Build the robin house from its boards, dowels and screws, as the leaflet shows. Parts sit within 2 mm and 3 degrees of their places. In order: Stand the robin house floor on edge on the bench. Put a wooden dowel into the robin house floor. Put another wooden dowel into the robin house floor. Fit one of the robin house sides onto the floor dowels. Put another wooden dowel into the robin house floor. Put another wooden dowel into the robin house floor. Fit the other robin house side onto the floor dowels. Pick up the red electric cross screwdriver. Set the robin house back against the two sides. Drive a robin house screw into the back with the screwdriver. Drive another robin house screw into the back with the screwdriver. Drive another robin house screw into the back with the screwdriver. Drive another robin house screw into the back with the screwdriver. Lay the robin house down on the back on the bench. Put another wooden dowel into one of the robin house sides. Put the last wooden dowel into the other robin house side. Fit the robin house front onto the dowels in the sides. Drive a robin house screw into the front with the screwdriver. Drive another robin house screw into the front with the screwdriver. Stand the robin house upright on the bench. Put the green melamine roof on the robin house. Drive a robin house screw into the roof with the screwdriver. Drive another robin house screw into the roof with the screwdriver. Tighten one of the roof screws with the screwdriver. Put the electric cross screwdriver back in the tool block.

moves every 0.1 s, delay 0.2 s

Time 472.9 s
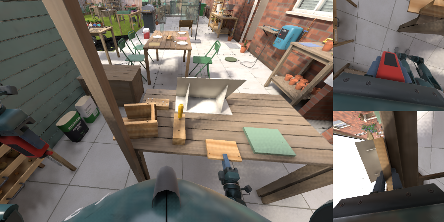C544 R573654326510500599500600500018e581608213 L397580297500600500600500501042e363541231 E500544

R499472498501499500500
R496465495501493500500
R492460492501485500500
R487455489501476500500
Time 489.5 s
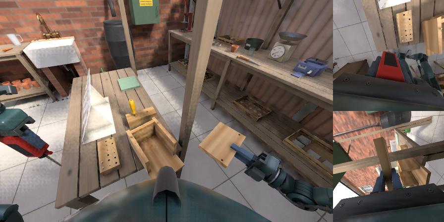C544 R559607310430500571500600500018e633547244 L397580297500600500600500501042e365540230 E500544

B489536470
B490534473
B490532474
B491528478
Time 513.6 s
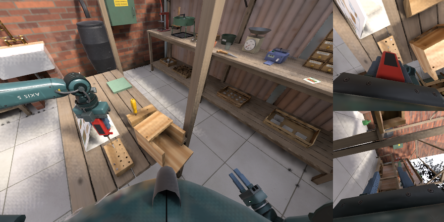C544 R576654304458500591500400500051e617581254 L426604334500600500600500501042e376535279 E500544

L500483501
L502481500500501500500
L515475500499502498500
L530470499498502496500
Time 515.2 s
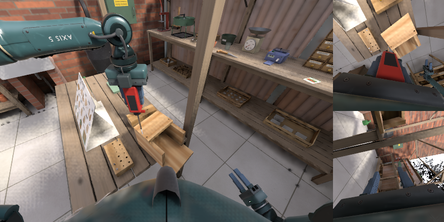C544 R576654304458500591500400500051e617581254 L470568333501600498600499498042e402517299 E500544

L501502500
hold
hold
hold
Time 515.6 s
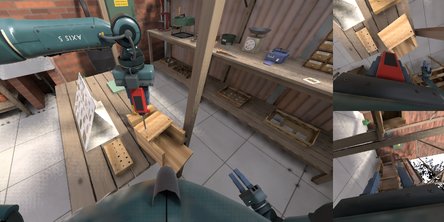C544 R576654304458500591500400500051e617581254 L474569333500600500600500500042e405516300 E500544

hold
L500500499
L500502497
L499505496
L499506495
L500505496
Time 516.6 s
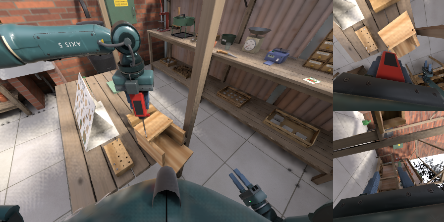C544 R576654304458500591500400500051e617581254 L474572331500600500600500500042e404518300 E500544

L500500500
L500503500
L500506500
L500507500
L500507500
L500508499
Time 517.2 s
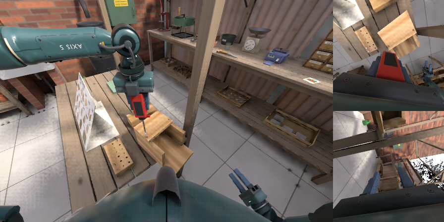C544 R576654304458500591500400500051e617581254 L474574331500600500600500500042e404519300 E500544

L500508499
L500508500
L500506500
L500505499
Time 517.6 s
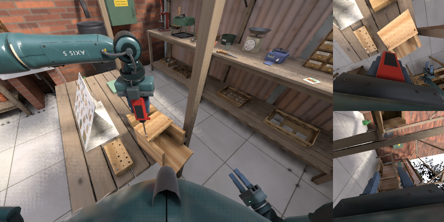C544 R576654304458500591500400500051e617581254 L474577331500600500600500500042e404520301 E500544

hold
hold
hold
L499510500
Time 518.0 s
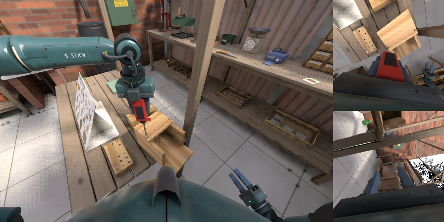C544 R576654304458500591500400500051e617581254 L474578331501600501600499500042e404521301 E500544

L499515500
L499517500
L499516500
hold
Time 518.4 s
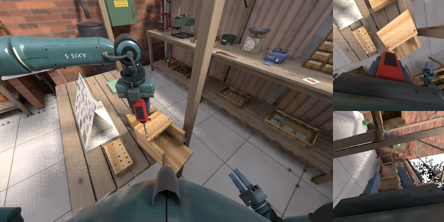C544 R576654304458500591500400499051e617581255 L474578332501600501600499500042e404521302 E500544

hold
hold
L499516500
hold
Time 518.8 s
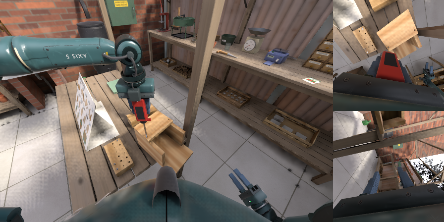C544 R576654304458500591500400500051e617581255 L474579332501600501600499501042e404521302 E500544

hold
hold
L499515500
L499515500
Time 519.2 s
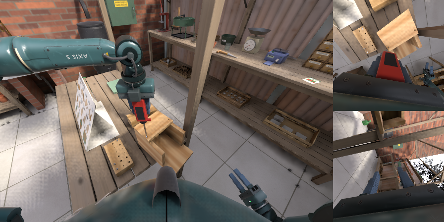C544 R576654304458500591500400500051e617581255 L474579332501600501600499501042e404521302 E500544

L499516499
hold
hold
L499516500
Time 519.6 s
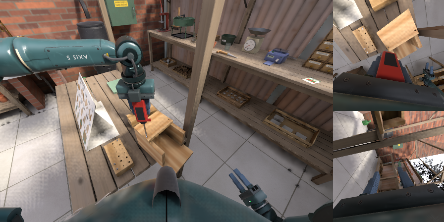C544 R576654304458500591500400500051e617581255 L474579332501600501600499501042e404522302 E500544

hold
hold
L499516500
hold
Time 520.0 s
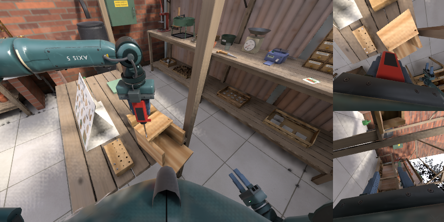C544 R576654304458500591500400499051e617581255 L474580332501600501600499501042e404522302 E500544

L499516500
hold
L499516500
hold
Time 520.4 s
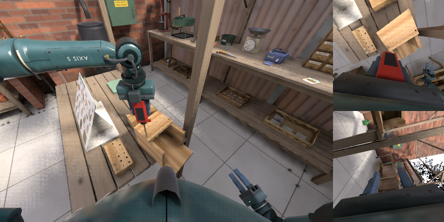C544 R576654304458500591500400499051e617581255 L474580332501600501600499501042e404522302 E500544

L499516500
hold
L499516500
hold
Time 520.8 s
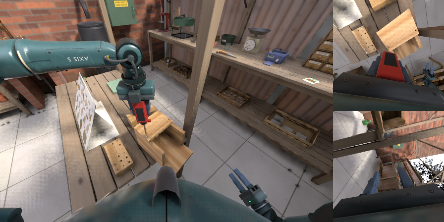C544 R576654304458500591500400500051e617581255 L474580332501600501600499501042e404522302 E500544

L499516500
hold
L499516499
hold
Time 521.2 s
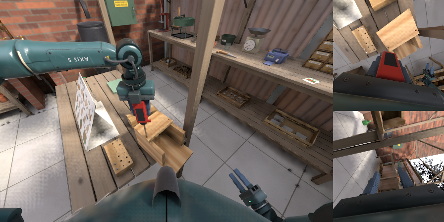C544 R576654304458500591500400500051e617581255 L474581332501600500600499501042e404522302 E500544

L499516500
L499516500
L499516500
hold
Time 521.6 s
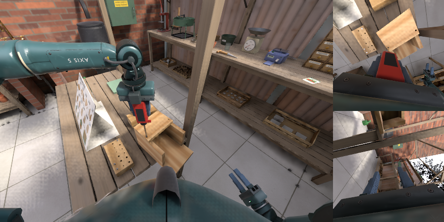C544 R576654304458500591500400499051e617581255 L474581332501600501600499501042e404523302 E500544

L499516500
L499516500
L499516500
hold
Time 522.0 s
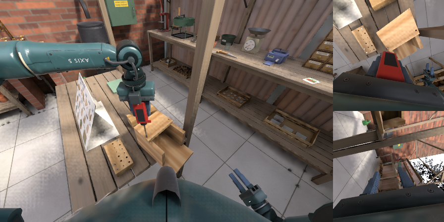C544 R576654304458500591500400500051e617581255 L474581332501600501600499502042e404523302 E500544

L499516500
hold
L499516499
L499516499
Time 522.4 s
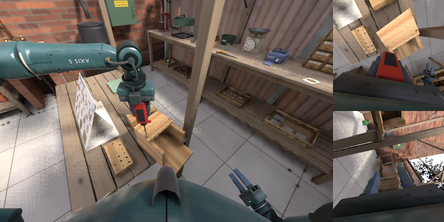C544 R576654304458500591500400499051e617581255 L474582332501600500600499502042e404523302 E500544

L499516500
L499516500
hold
L499516499
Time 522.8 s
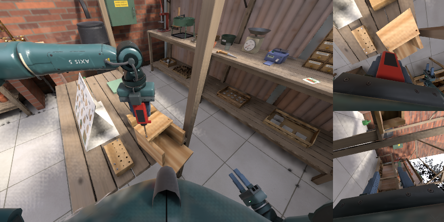C544 R576654304458500591500400499051e617581255 L474582332501600501600499502042e404523302 E500544

L499516500
L499516500
L499516500
hold
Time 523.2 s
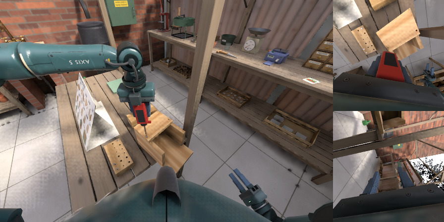C544 R576654304458500591500400499051e617581255 L474582332501600501600499502042e404523302 E500544

L499516499
hold
L499516500
L499516500
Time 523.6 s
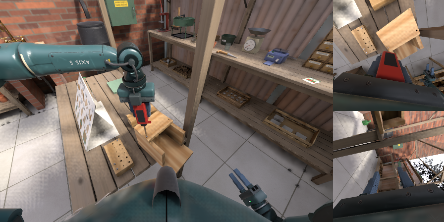C544 R576654304458500591500400499051e617581255 L474583332501600501600499502042e404523302 E500544

hold
L499516499
hold
L499516500
